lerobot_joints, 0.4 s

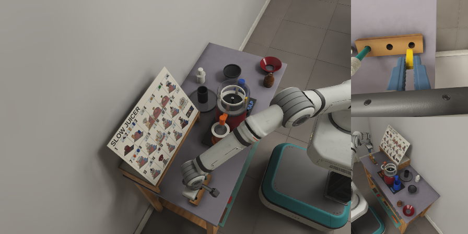R joints -49 62 62 0 56 51, 523 524 119, 0 0 -100, 3 100 0, 11. Torso joints 542. Camera 349 774 1177, 33 -43 -84, -89 -45 -12
{"j1.pos": -48.6, "j2.pos": 61.7, "j3.pos": 62.3, "j4.pos": -0.2, "j5.pos": 55.9, "j6.pos": 50.6, "grip.pos": 10, "t1.pos": 541.5}

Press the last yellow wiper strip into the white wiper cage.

{"j1.pos": -44.8, "j2.pos": 49.9, "j3.pos": 72.4, "j4.pos": -0.2, "j5.pos": 57.7, "j6.pos": 46.8, "grip.pos": 0, "t1.pos": 541.5}
